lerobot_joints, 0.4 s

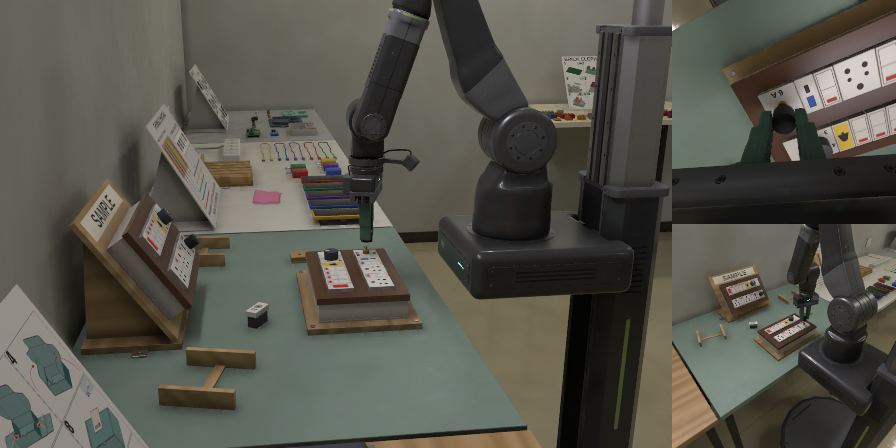R joints 2 34 127 0 19 -164, 326 -75 112, 0 0 -100, 31 95 0, 22. Torso joints 506. Base. Camera 552 1292 544, -11 -95 -29, -99 12 -1
{"j1.pos": 2.1, "j2.pos": 33.7, "j3.pos": 127.0, "j4.pos": 0.3, "j5.pos": 19.5, "j6.pos": -164.2, "grip.pos": 20, "t1.pos": 506.3, "forward.pos": 0.0, "left.pos": 0.0, "turn_left.pos": 0.0}

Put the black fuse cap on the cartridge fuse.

{"j1.pos": 2.7, "j2.pos": 34.1, "j3.pos": 126.7, "j4.pos": 0.6, "j5.pos": 19.4, "j6.pos": -165.9, "grip.pos": 0, "t1.pos": 506.3, "forward.pos": -0.2, "left.pos": -0.1, "turn_left.pos": 0.0}
